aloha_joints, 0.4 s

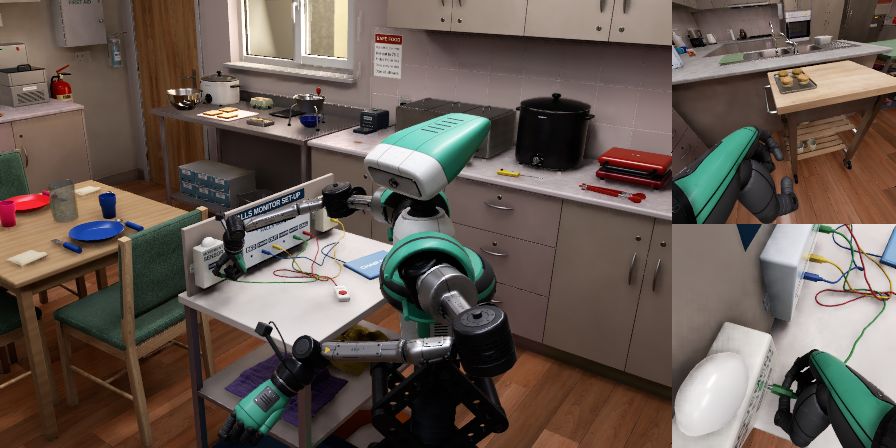R joints 82 49 -91 65 -114 72 -16, 630 -424 66, 63 11 -77, -53 -66 -53, 1, tips 16 36 105, 19 58 108, 7 45 63, -10 43 56, -22 42 51. L joints 69 109 -81 133 38 -50 119, 417 436 165, 44 -26 -86, -50 -86 0, 13, tips 17 -27 107, 17 -67 108, 7 -44 74, -10 -41 66, -21 -39 60. Torso joints 289. Base. Camera 193 1443 998, 3 -93 -37, -100 -3 1
[1.196, 1.911, -1.413, 2.319, 0.669, -0.870, 2.082, 0.14, 0.017, -0.027, 0.107, 0.017, -0.067, 0.108, 0.007, -0.044, 0.074, -0.010, -0.041, 0.066, -0.021, -0.039, 0.060, 1.432, 0.861, -1.596, 1.128, -1.994, 1.264, -0.271, 0.01, 0.016, 0.036, 0.105, 0.019, 0.058, 0.108, 0.007, 0.045, 0.063, -0.010, 0.043, 0.056, -0.022, 0.042, 0.051, 0.289, 0.000, 0.000, 0.000]

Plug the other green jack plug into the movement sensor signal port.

[1.196, 1.907, -1.412, 2.317, 0.670, -0.873, 2.081, 0.13, 0.017, -0.027, 0.107, 0.018, -0.066, 0.108, 0.007, -0.044, 0.074, -0.010, -0.041, 0.065, -0.021, -0.039, 0.060, 1.429, 0.837, -1.593, 1.075, -1.986, 1.253, -0.301, 0.00, 0.020, 0.052, 0.096, 0.022, 0.040, 0.097, 0.007, 0.045, 0.063, -0.010, 0.042, 0.056, -0.021, 0.041, 0.051, 0.289, 0.000, 0.000, 0.000]
